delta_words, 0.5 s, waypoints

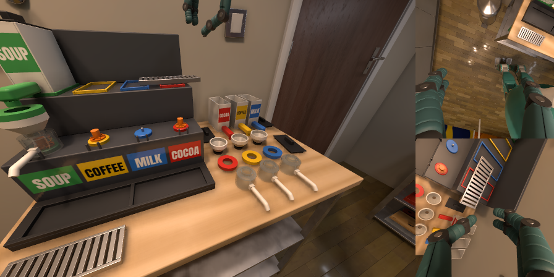R -20 -65 432, -48 83 30, -67 -56 49, 29, tips 0 -23 145, 12 23 147, -12 22 147. L -364 -78 -174, 0 100 0, 79 0 61, 126, tips 0 75 145, 12 -74 147, -12 -74 147. Base. Head -38 31. Camera 285, 0 52 85, 100 0 0

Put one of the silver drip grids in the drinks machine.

R right 28 down 38 away 18 tipaway 9 ccw 24 tipleft 20 open 1t500500500i500500499m500500500 B500500500
